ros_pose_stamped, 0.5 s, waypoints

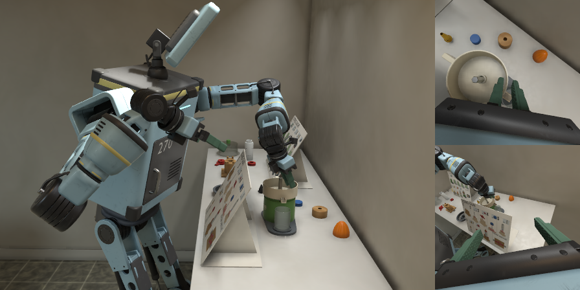R 346 -253 424, 43 71 -56, 86 -52 0, 110. L 474 195 173, 29 32 -90, 72 -69 -1, 18. Base. Camera 787 -1248 714, -37 89 -26, 92 39 1
right_pose: {position: {x: 0.3457, y: -0.2525, z: 0.4238}, orientation: {x: -0.770, y: -0.434, z: -0.408, w: 0.229}}
right_gripper: {position: 0.1100}
left_pose: {position: {x: 0.4738, y: 0.1953, z: 0.1733}, orientation: {x: -0.898, y: -0.381, z: -0.201, w: 0.092}}
left_gripper: {position: 0.0178}
base: {forward: 0.0000, left: 0.0000, turn_left: 0.000}

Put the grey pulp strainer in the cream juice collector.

right_pose: {position: {x: 0.3457, y: -0.2525, z: 0.4237}, orientation: {x: -0.770, y: -0.434, z: -0.408, w: 0.229}}
left_pose: {position: {x: 0.4741, y: 0.1959, z: 0.2398}, orientation: {x: -0.898, y: -0.381, z: -0.201, w: 0.092}}
base: {forward: -0.0001, left: 0.0001, turn_left: 0.000}
